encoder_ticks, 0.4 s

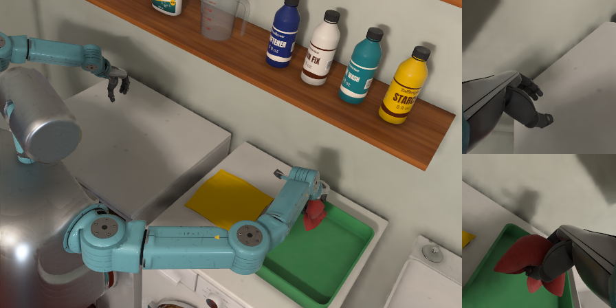R joints 97 55 -89 63 71 -53 29, 664 -481 969, 4 -1 -100, 96 -27 4, 13, tips 15 19 125, 21 47 125, 4 47 126. L joints 119 47 -121 86 74 -50 56, 641 317 976, 1 0 -100, -99 -14 -1, 46, tips 15 -17 125, 21 -77 125, 4 -78 125. Torso joints 270. Base. Camera -302 -706 1982, 65 36 -67, 58 -80 14
3154,2677,1041,2759,2861,1440,2375,13,15,19,125,21,47,125,4,47,126,3405,2580,672,3022,2894,1478,2683,46,15,-17,125,21,-77,125,4,-78,125,270,0,0,2048

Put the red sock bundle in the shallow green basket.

3069,2625,1063,2598,2899,1539,2284,10,15,21,124,21,46,124,4,46,125,3405,2580,672,3022,2895,1479,2682,46,15,-16,125,21,-77,125,4,-78,125,270,0,0,2048
